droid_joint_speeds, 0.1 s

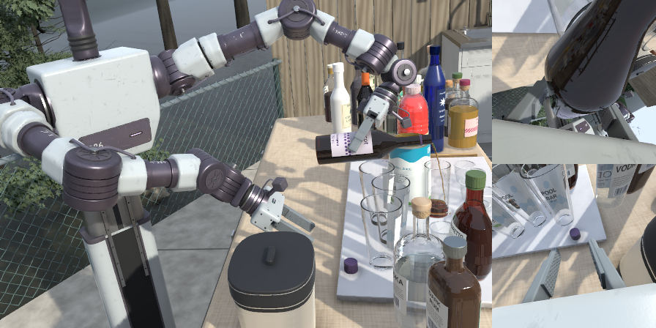R joints 79 -6 -106 88 -29 -44 -64, 532 254 112, 56 56 -62, 71 -71 0, 50. L joints -53 125 -1 64 -20 83 154, 434 501 208, -10 -67 -74, 58 -64 50, 72. Torso joints 863. Camera 1226 -317 678, -78 49 -39, 57 81 -13

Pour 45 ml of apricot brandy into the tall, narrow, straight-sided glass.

[0.00, 0.00, 0.00, 0.01, 0.00, 0.00, 0.00, 0.52, 0.10, 0.01, -0.05, 0.11, -0.03, -0.15, -0.02, 0.40, 0.000]
